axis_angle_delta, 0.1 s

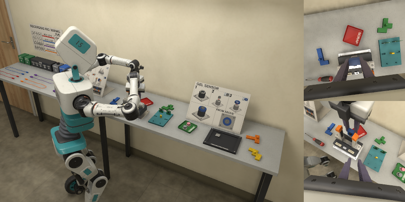R 456 -132 210, 26 36 -90, 81 -58 0, 27. L 529 32 157, 9 6 -99, 54 -84 0, 41. Base. Camera -265 -1614 1178, 42 75 -51, 87 -48 2

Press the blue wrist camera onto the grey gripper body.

right position: 0.0 0.0 0.0
left position: -0.1 0.0 -0.9; gripper: 3.1
